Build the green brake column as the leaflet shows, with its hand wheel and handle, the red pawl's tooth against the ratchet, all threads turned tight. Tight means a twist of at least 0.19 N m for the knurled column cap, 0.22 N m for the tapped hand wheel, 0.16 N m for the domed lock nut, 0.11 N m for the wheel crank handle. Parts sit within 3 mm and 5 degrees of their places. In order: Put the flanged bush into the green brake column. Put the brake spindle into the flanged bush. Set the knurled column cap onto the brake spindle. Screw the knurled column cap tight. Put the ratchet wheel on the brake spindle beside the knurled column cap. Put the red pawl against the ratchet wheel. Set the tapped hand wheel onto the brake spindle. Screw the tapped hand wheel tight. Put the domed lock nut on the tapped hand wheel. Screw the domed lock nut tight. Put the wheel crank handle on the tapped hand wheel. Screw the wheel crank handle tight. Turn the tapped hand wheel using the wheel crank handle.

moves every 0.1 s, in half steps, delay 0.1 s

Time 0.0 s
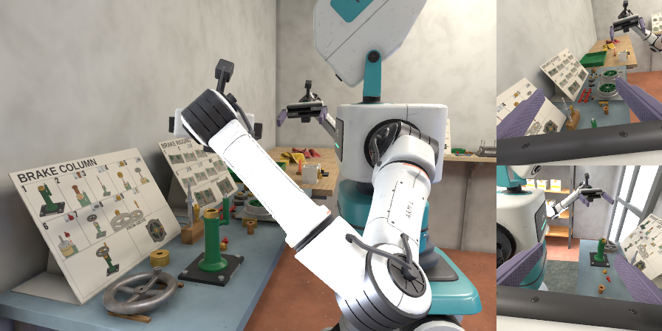C510 R538516537471525407405507531128e608554593 L479515435497516599600509502128e532554343

hold
L498502486493496492500
L497506465481492479475
L496518446468482466500
L496532437456472453460
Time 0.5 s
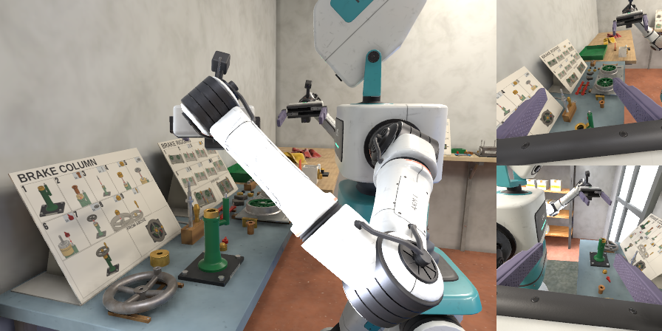C510 R538516537471525407405507531128e608554593 L479516430495526596600498506109e534549340

L495540435453462447471
L494540436452454449478
L493540438454446454500
L492540440455440460500
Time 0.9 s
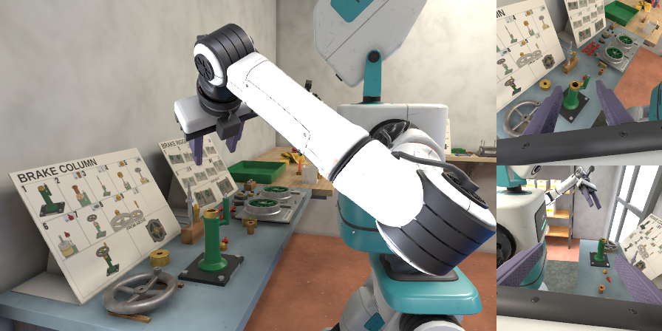C510 R538516537471525407405507531128e608554593 L477525416484562577586469542060e540529333

L494540441457436465500
L494536441459430470500
L493534438462426478500
L493534434464424486500e481488506
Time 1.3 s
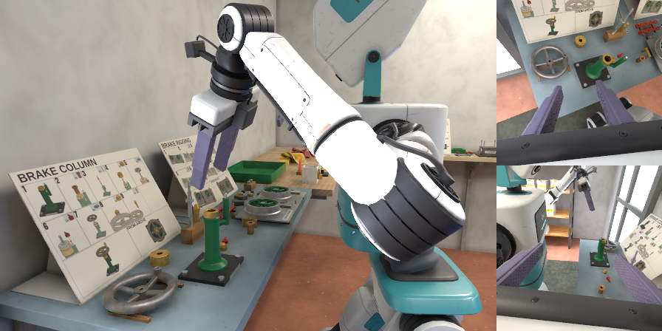C510 R538516537471525407405507531128e608554593 L476533402472587541544473586060e534527335

L493534429469424495500e497482501
L494530428471426503500e507484495
L496526433476438508500e510488494
L498518445483456507500e510496494
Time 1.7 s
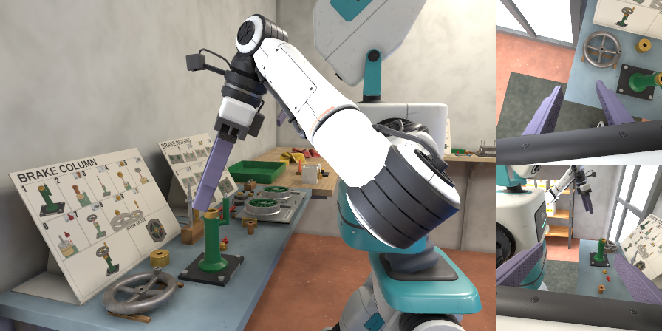C510 R538515537471525407405507531128e608553593 L474540387461592501489495599060e533524336

L499510466491474504500e506500496
L498504486496490503500
hold
hold
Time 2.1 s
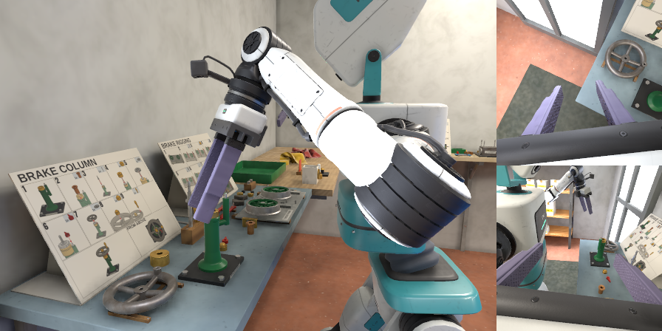C510 R538516537471525407405507531128e608554593 L474542380459591489473500596060e535523335

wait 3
R498502499
R496506500501500498500
R492512498501502494500e493508501
R486520497500502491500e487512500
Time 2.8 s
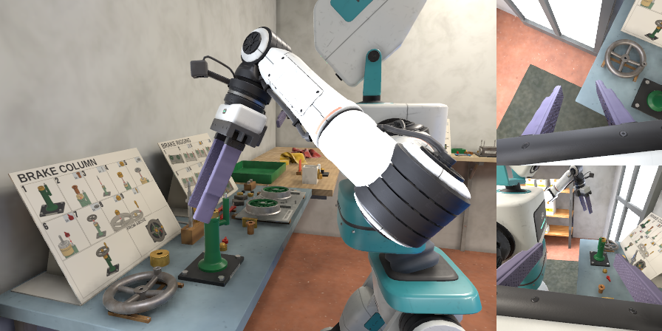C510 R537516537471525408405508531128e608553593 L474542380459591489473500596060e535523335

R480526495501502489500e485514499
R477530493502504487500e483514498
R473536491503504486500e479516496
R471542487504504484500e475518496
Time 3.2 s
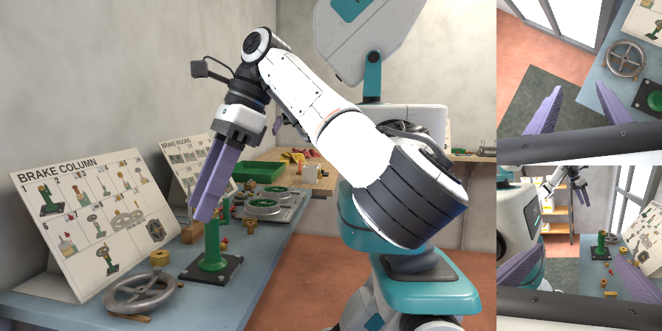C510 R533523535472529408407516533128e605556593 L474542380459591489473500596060e534523335

R468546484506504483500e472518497
R465550480507504481500e468518497
R463552475507504481500e464520495
R463554472510506480500e460520495
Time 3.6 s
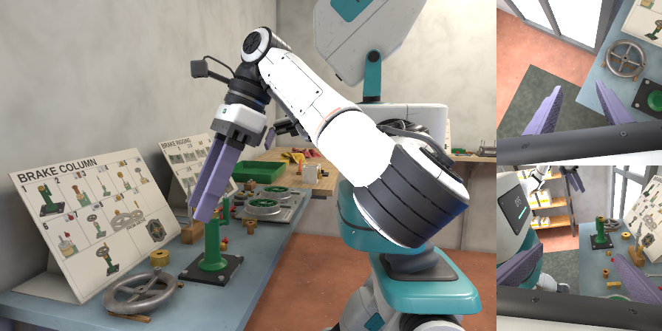C510 R525533531474536410411527536128e598560592 L474542380459591489473500596060e534523335

R463556468513506479500e455516495
R464556464512504481500e452514494
R463556461515504483500e447512494
R464556460517504484500e445506493
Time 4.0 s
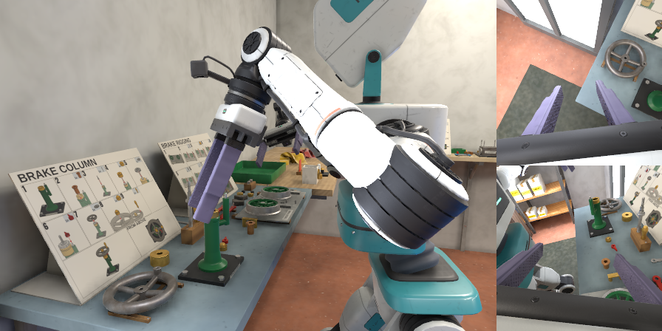C510 R517546524478547415417537542128e588563591 L474542380459591489473500596060e534523335

R467554459519504485500e445502493
R470552458522506487500e443500494
R470550458523506489500e443496494
R471546461523506494500
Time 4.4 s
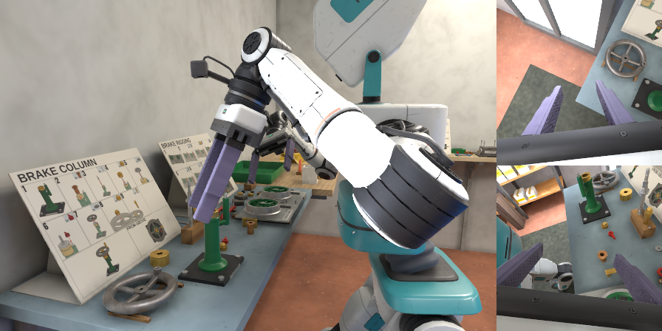C510 R510558514482563424423539550128e576564589 L474542380459591489473500596060e534523335

R472542466524506496500
R475540470526506497500e447482494
R476538472525506499500e451478495
R478534478523506503500e456478494
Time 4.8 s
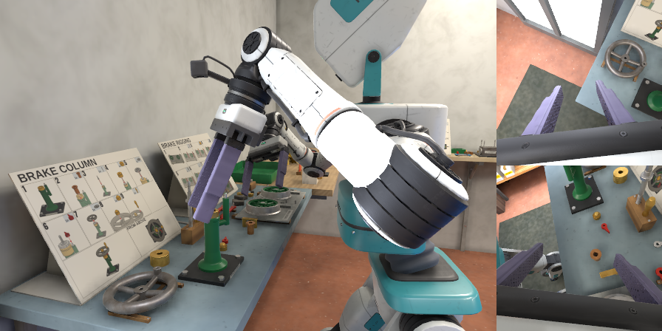C510 R504567506482577438426531560128e563561588 L474542380459591489473500596060e534523335

R478530482522506505500e459476493
R480526486521506506500e462474495
R481522488521506508500e465476494
R481518493519506507500e468476493
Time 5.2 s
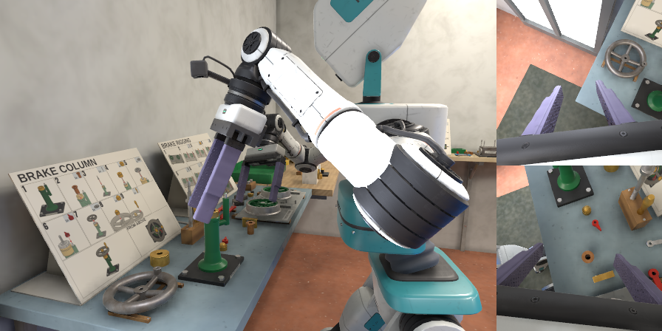C510 R499574503477585454428517568128e553556586 L474542380459591489473500596060e534523335

R484514496517504506500e473476495
R487512498514504507500e478480495
R489510499511504505500e482484495
R492506498509502504500e486486497
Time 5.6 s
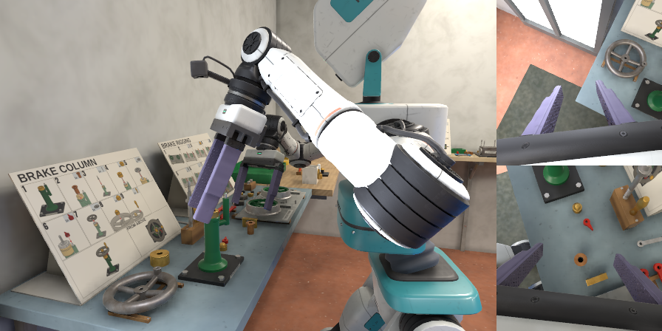C510 R496577502471589465430505571128e547551585 L474542380459591489473500596060e534523335

R494504499506502505500e490488497
R496504500
R497502501502500501500
hold
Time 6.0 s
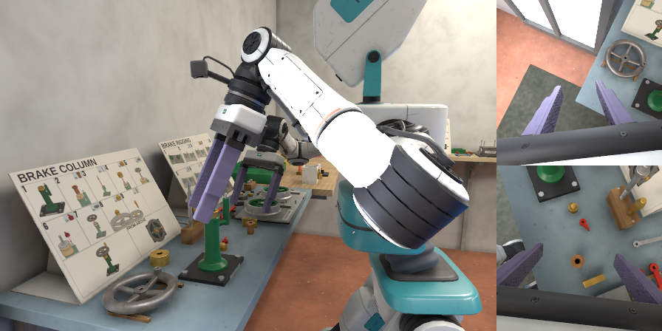C510 R494578501468590469431500573128e545549584 L474542380459591489473500596060e534523335

hold
R500500500500500500460
R500500500500500500460
R500500500500500500460
R500500500500500500460
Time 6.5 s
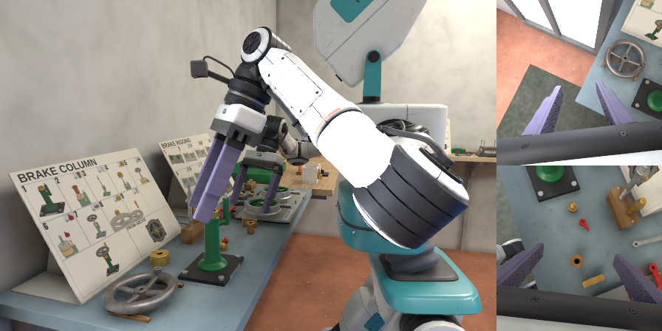C510 R494578501468590470431500572116e544549584 L474542380459591489473500596060e534523335

R500500500500500500460
R500500500500500500473
hold
hold
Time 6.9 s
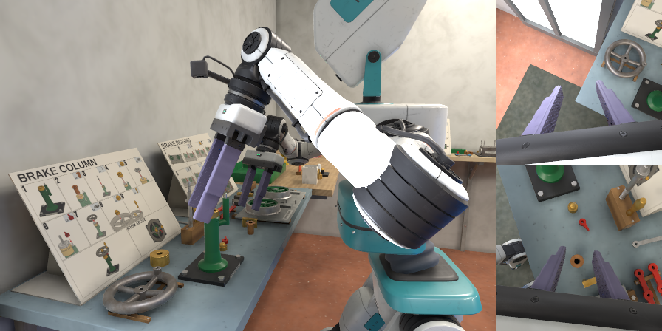C510 R494578501468590470431500572049e544549584 L474542380459591489473500596060e534523335

hold
R502512501
R504532504
R504542504
R504544502
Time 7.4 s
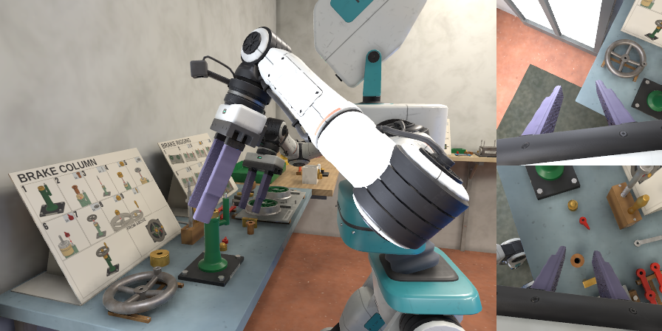C510 R495581502468590470431500572049e546550585 L474542380459591489473500596060e534523335

R502538501
R499526502500500500460
R500516500498502499460
R500508500498502499460
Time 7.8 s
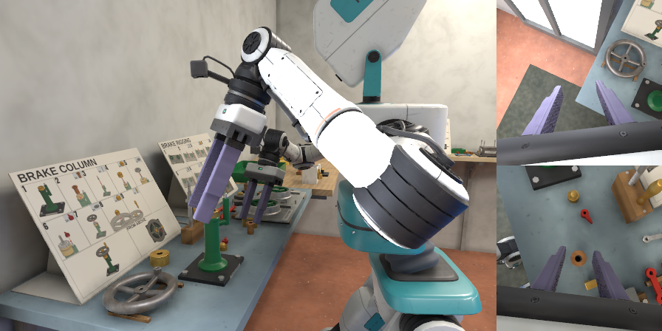C510 R495589502468590470431500572049e550554585 L474542380459591489473500596060e534523335

R500502500500500500500
hold
hold
hold
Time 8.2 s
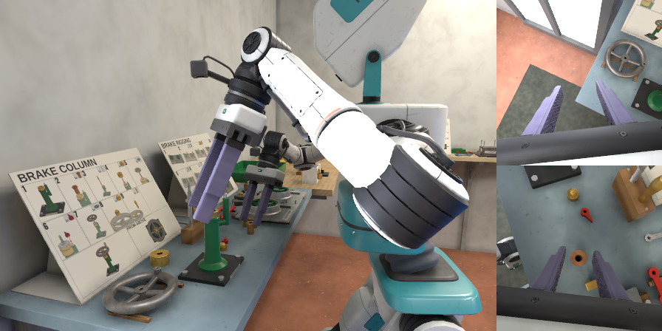C510 R495590502468590470431500573049e550554586 L474542380459591489473500596060e534523335

R500500500500500500468
hold
hold
R500478500
R499454497
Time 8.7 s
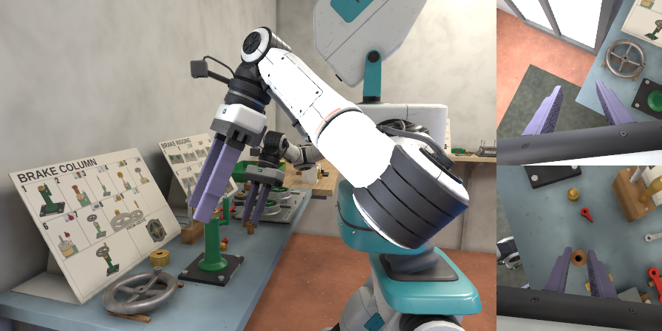C510 R495590502468590470431500573029e550554586 L474542380459591489473500596060e534523335

R495436484
R490424470500502500500
R485418454500506500500
R480414441500506500500
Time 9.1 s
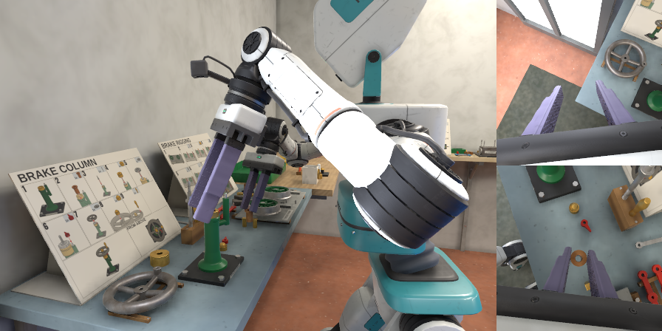C510 R494577499468590470432500573029e542549582 L474542380459591489473500596060e534523335

R479414431500508500500e416430435
R478416428499508502500e430410440
R475420425499508502500e443398440
R475424420499508502500
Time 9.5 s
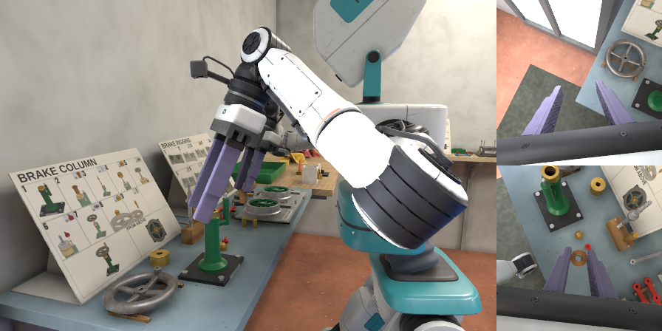C510 R489558485466590472436500577029e524534568 L474542380459591489473500596060e534523335

R473432415499508502500
R473442410498506499500e467434414
R472458410497506501500e479434422
R473478412498506504500e485452423
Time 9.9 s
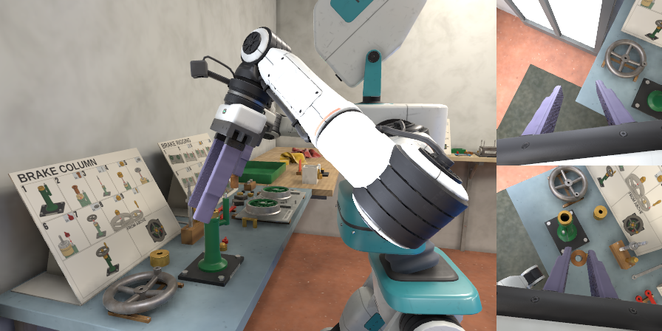C510 R484543466466590474441500581029e514517550 L474542380459591489473500596060e534523335

R478498433
R483510458
R492508480497500501500
hold
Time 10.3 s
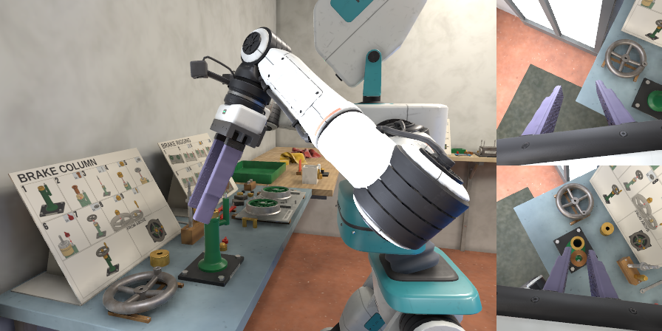C510 R479542451464590475443500582029e511510536 L474542380459591489473500596060e534523335

hold
hold
R483506489
R466514478
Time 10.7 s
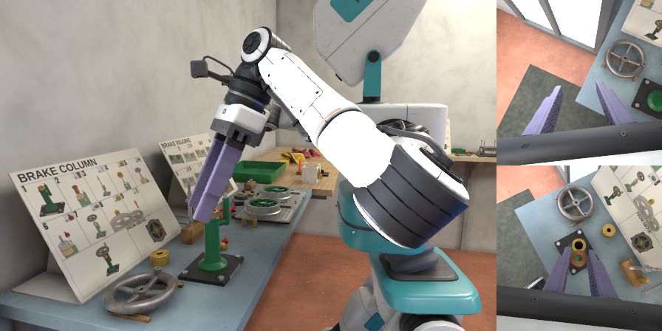C510 R478542450464590475443500582029e511511536 L474542380459591489473500596060e534523335

R465528476
R474538480
R485538490
R493530496
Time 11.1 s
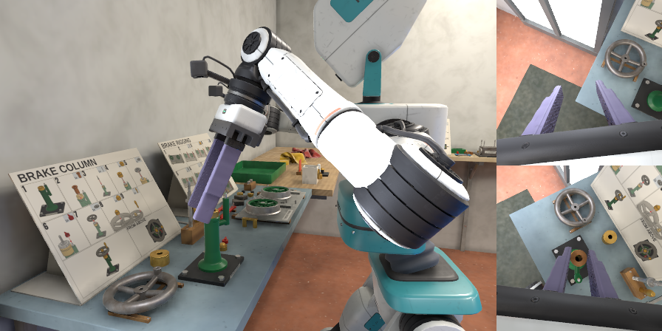C510 R471549445464590475443500582029e510513532 L474542380459591489473500596060e534523335

R498524499
R502522501
R502526501
R500530500
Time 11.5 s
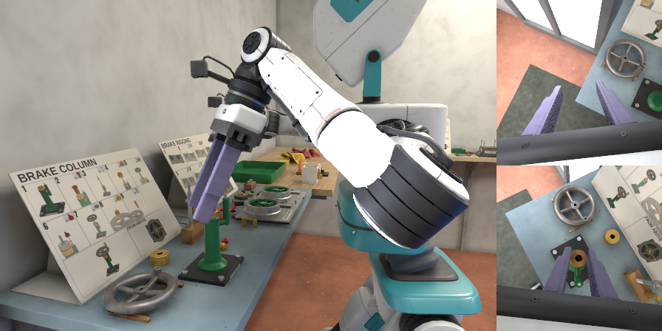C510 R471555445464590475443500582029e510517532 L474542380459591489473500596060e534523335

R500526500
R500520500
R500512500
hold
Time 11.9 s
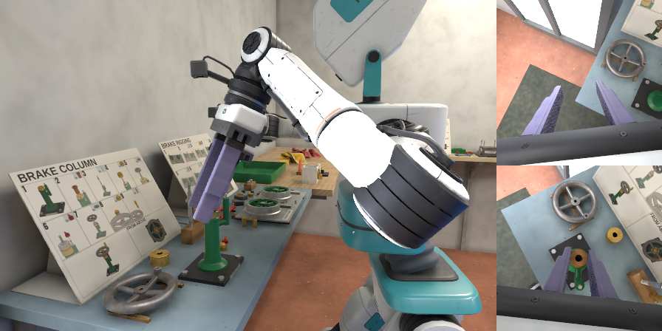C510 R471560445464590475443500582029e510520533 L474542380459591489473500596060e534523335

hold
hold
R500500500500500500510
R500500500500500500509
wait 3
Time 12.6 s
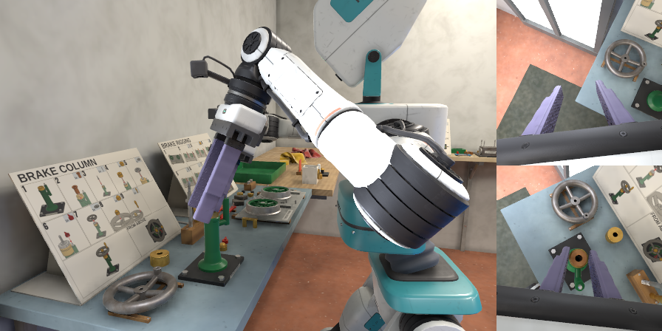C510 R471560445464590475443500582039e510520533 L474542380459591489473500596060e534523335

hold
R500486500
R500464500
R495452511
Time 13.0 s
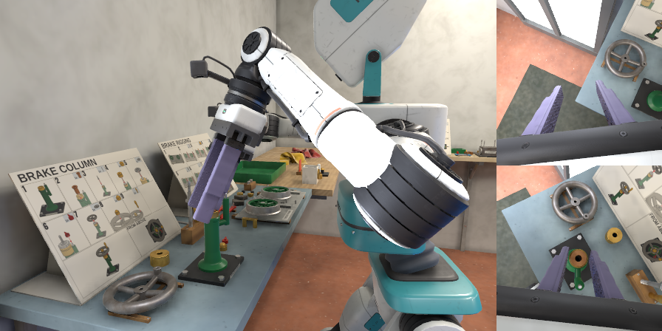C510 R471558445464590475443500582038e510519533 L474542380459591489473500596060e534523335

R486452533500498500500
R472460560499494502495
R461468586499490502500
R453478602499488502500
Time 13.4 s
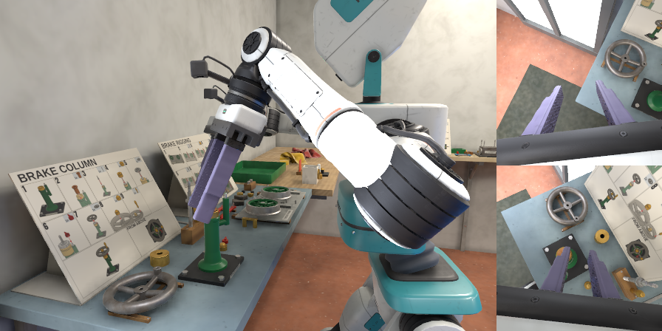C510 R467548455464589473441500581033e511515538 L474542380459591489473500596060e534523335

R451486607497486501500
R453496606496488503500
R453502602498490504500
R461506586499492502500
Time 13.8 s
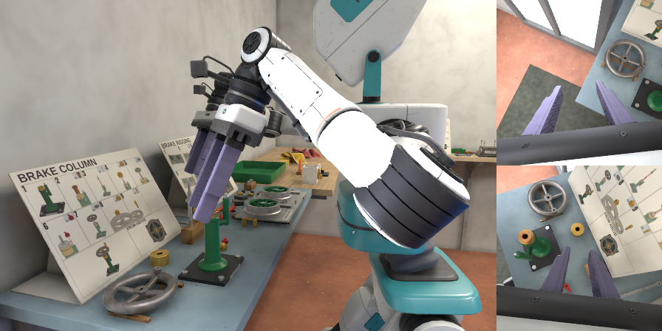C510 R456546478465588468433501574033e516518555 L474542380459591489473500596060e534523335

R472508560500494500500
R483506534
R494502513
hold
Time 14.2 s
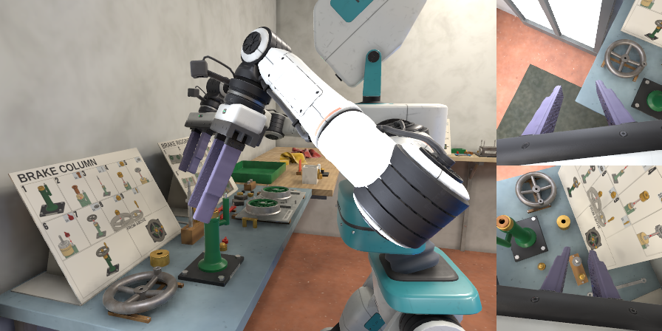C510 R451547490466588466430501572033e519520563 L474542380459591489473500596060e534523335

R500500500
hold
R502512501
R503530499
R503542499
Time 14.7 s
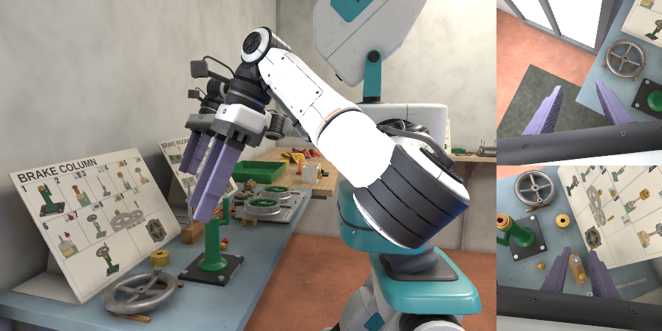C510 R451549490466588466431500572033e520521563 L474542380459591489473500596060e534523335

R503544499
R500538500
R500528500
R500518500500500500467
